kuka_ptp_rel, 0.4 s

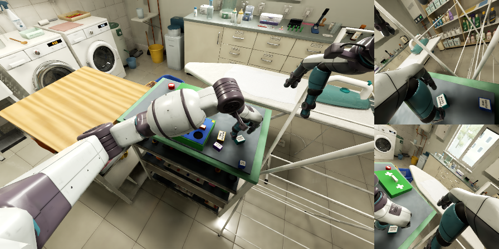R joints 73 61 -30 131 -121 97 -130, 606 -282 277, 0 0 -100, 100 0 0, 119, tips 21 -14 152, 30 130 154, 6 130 155. L joints 74 19 -63 111 48 -77 16, 598 -169 69, 0 1 -100, -50 87 1, 36, tips 21 -19 153, 21 -97 155, 9 -55 93. Torso joints 478. Camera 193 11 576, 64 9 -77, 14 -99 0

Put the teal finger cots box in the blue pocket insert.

L: PTP_REL {A1 -1.71, A2 0.30, A3 -0.86, A4 -1.04, A5 -1.50, A6 2.05, A7 -0.92}
L: GRIP(23.9)
L: SET_thumb({thumb_x 0.5, thumb_y -5.4, thumb_z 0.0})
L: SET_index({index_x 1.1, index_y 6.7, index_z 0.1})
